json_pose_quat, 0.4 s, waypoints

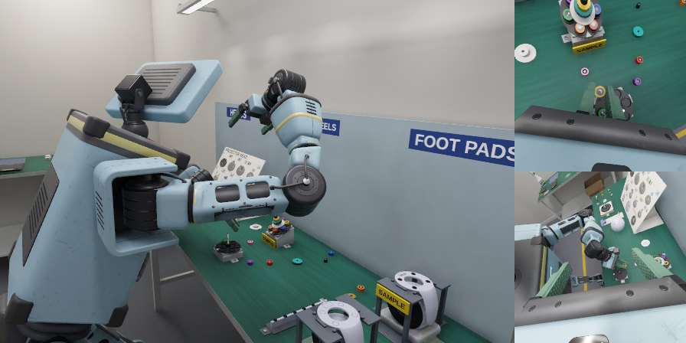R 442 -63 464, -9 79 -61, 97 -7 -24, 110. L 451 35 92, 48 -34 -81, -59 -81 -1, 19. Base. Camera -130 -927 578, 56 79 -24, 82 -57 1
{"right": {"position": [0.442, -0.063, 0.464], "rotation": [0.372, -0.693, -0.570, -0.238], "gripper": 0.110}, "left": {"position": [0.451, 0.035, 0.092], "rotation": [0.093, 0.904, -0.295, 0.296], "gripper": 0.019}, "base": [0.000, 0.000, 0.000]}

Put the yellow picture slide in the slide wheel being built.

{"right": {"position": [0.442, -0.063, 0.463]}, "left": {"position": [0.429, -0.006, 0.074], "rotation": [0.089, 0.908, -0.283, 0.296], "gripper": 0.013}}
